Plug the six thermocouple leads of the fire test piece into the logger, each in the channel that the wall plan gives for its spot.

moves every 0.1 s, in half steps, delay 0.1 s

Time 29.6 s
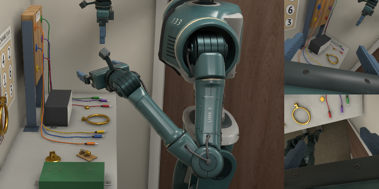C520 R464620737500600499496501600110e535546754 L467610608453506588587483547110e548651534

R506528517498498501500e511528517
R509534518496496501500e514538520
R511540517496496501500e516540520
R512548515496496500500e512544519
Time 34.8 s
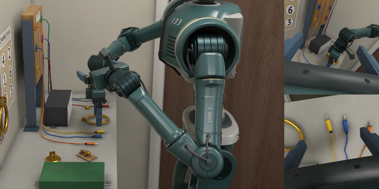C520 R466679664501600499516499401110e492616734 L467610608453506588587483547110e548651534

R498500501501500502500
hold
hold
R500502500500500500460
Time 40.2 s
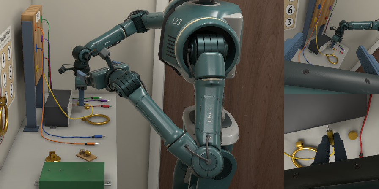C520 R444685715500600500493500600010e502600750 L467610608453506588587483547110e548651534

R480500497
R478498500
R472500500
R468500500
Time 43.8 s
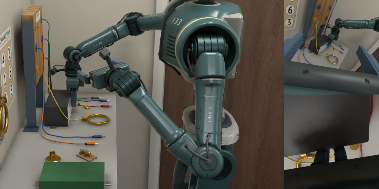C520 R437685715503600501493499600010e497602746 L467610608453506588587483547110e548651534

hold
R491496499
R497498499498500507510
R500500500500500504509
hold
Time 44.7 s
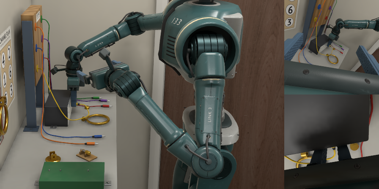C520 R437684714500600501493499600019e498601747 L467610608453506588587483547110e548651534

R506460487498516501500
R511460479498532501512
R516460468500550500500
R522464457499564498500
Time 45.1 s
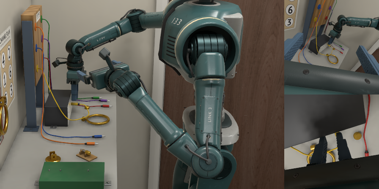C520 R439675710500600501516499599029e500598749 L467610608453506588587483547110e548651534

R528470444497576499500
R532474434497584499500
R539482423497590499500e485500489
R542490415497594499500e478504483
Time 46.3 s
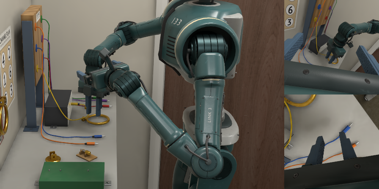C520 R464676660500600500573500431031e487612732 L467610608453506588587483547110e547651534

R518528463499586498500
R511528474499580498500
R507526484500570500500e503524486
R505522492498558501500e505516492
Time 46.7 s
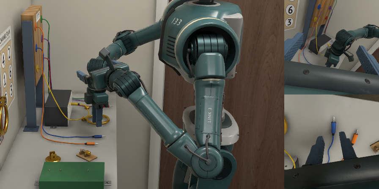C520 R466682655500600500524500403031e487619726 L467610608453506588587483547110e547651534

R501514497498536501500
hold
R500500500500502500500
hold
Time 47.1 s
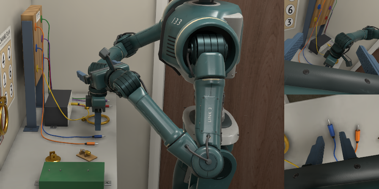C520 R466683654500600500513500401031e488621726 L467610608453506588587483547110e548651534

R500500500500500500494
R497514499500498500500
R496532500500496500500
R497540499500494500500
R500540500
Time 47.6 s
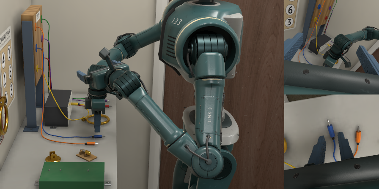C520 R466687654500600500515500401025e489622725 L467610608453506588587483547110e548651534

R500530500
R500516500500500500474
R500506500
R500502500
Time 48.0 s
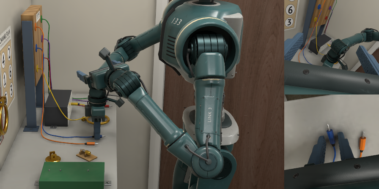C520 R466692654500600500517500401018e489624725 L467610608453506588587483547110e548651534

hold
R500500500500498500500
R500486500500488500500
R499470503500476500500
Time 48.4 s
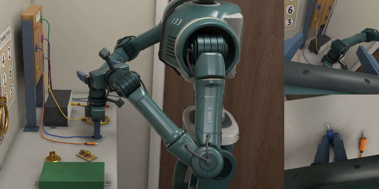C520 R466692654500600500518500402010e489623725 L467610608453506588587483547110e548651534

R498458505500460500500
R497454508501444502500
R492454514501430502500
R490454519502422499500
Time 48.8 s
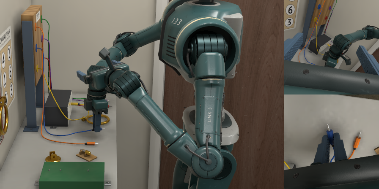C520 R465683655500600500551500414010e487617728 L467610608453506588587483547110e548651534

R487456527502416499500
R484462532501410502500
R480468538501404502500
R477476541503402501500
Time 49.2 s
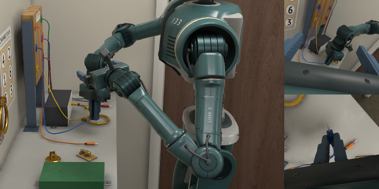C520 R462674662500600500593500462010e487608733 L467610608453506588587483547110e548651534

R472484543503400501500
R470494546501398502500
R472502545501400502500
R472508543503400501500
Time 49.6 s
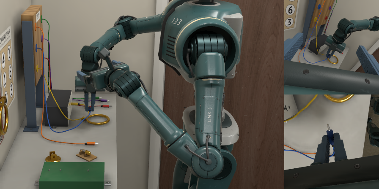C520 R456672671500600500594500535010e489603739 L467610608453506588587483547110e548651534

R470516539503404501500e504482511
R471522537503408501500
R475524529501414502500
R479528523501420502500
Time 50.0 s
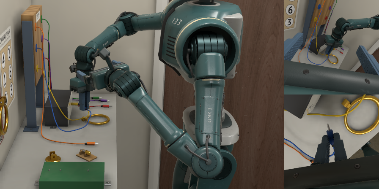C520 R450676680500600500542500591010e490600740 L467610608453506588587483547110e547651534

R480528516501428502500
R483528511502438499500
R487526505502458499500
R490522502501476502500
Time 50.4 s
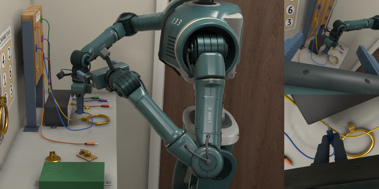C520 R446682683501600500501500600010e489602739 L467610608453506588587483547110e547651534

R494514502
hold
R500500500500500500500
hold
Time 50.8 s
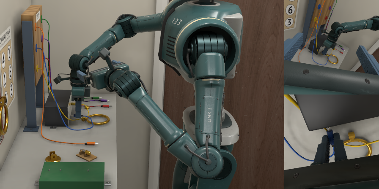C520 R445684683500600500494500600010e489602738 L467610608453506588587483547110e547651534

hold
R494502500
R490504502502498499500
R484504502
R480500499
R478496498501500502500
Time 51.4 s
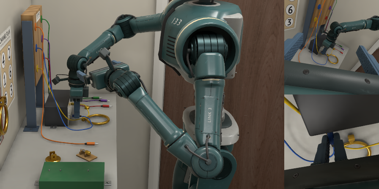C520 R443685683501600501493499600010e488603737 L467610608453506588587483547110e547651534

R471496498500500506500
R471498498498500507500
R476496499498500507500
R476496499
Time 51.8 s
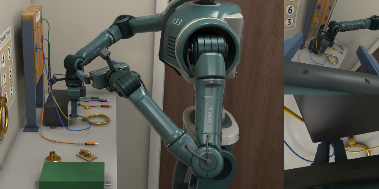C520 R441685683501600501493499600010e487603735 L467609608453506588587483547110e547651534

hold
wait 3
R476496499
hold
R474494499
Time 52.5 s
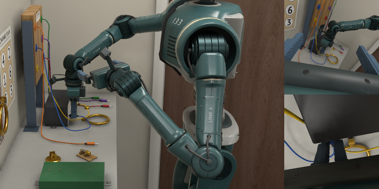C520 R441685683501600501493499600010e486603735 L467609608453506588587483547110e547651534

hold
hold
hold
hold
R491498499500502504500
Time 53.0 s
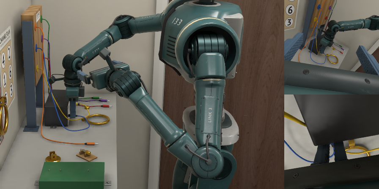C520 R440684683501600501493499600010e486603735 L467610608453506588587483547110e547651534

R498500501499502503510
R500500500
R502500499500500500500
R502500499
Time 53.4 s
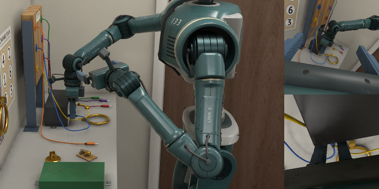C520 R440684683500600501493499600020e486603735 L467610608453506588587483547110e547651534

R500498500
R500484500499500503500
R501468497500502504500
R505462490499516503500
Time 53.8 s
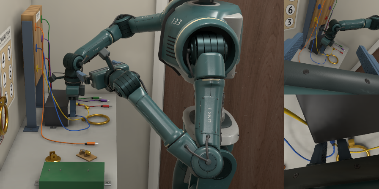C520 R440681683498600501494499600020e487601737 L467610608453506588587483547110e547651534

R509460484498534501511
R510462477497552499500
R516464470497566499500
R521470460497578497500
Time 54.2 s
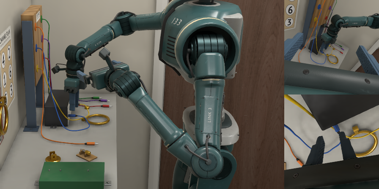C520 R442673678498600500530500595031e487600737 L467610608453506588587483547110e547651534

R524476450497588497500e484498480
R529484442499594496500
R531490437499598496500
R532498434497602497500
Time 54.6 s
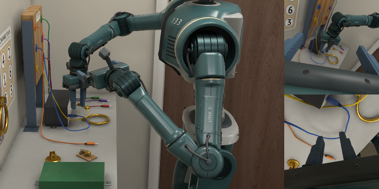C520 R448669666500600501584500554031e483601731 L467610608453506588587483547110e548651534

R532506434497604499500
R532514434497606499500
R531518435497608497500
R528522440499606496500
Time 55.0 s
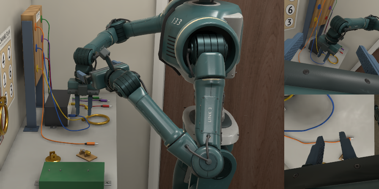C520 R455671651500600500598500479031e479608722 L467610608453506588587483547110e548651534

R525524448499604498500
R520528458499600498500
R517530466499594498500
R511528474498588501500
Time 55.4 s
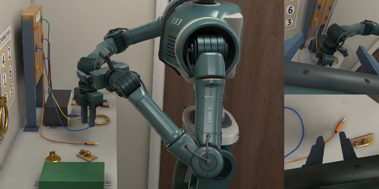C520 R460678641500600500551500414031e479616714 L467610608453506588587483547110e548651534

R508526482498580501500
R505526490499572498500
R502522495499560498500
R502512499500534500500
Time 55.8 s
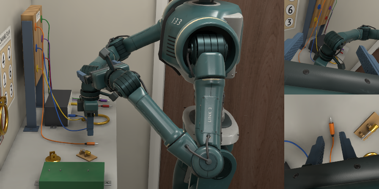C520 R461682639500600500507500400031e481622711 L467610608453506588587483547110e548651534

R502504499500512500500
hold
hold
R498516501500496500494
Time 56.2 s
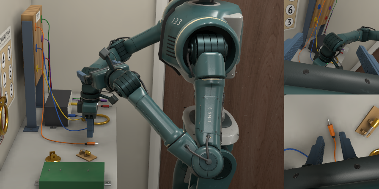C520 R461683639500600500502500400031e482623711 L467610608453506588587483547110e548651534

R497534499500494500500
R497542499500494500500
R498540501
R500528500500498500500
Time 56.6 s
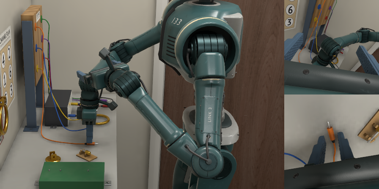C520 R461691639501600500505500400025e483626710 L467610608453506588587483547110e548651534

R500516500501498502474
hold
hold
hold
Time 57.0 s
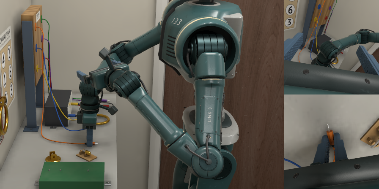C520 R461693639500600500506500400011e483626709 L467610608453506588587483547110e548651534

R500498500500498500500
R501484502500488500500
R500468504500474500500
R498458511500456500500
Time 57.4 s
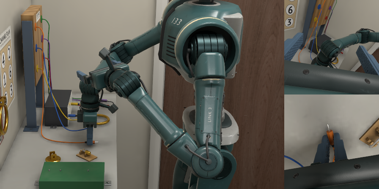C520 R461689639500600500516500401010e482624711 L467610608453506588587483547110e548651534

R497454520500440500500
R494452534500426500500
R493454548501418502500
R489458562501412502500
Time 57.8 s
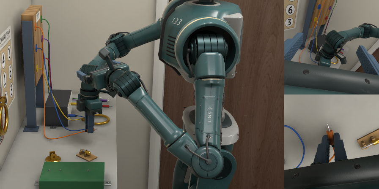C520 R459678648499600499570500428010e481616718 L467610608453506588587483547110e548651534

R488462575503406501500
R485470589503400501500
R482476599503398501500
R480486604503398501500
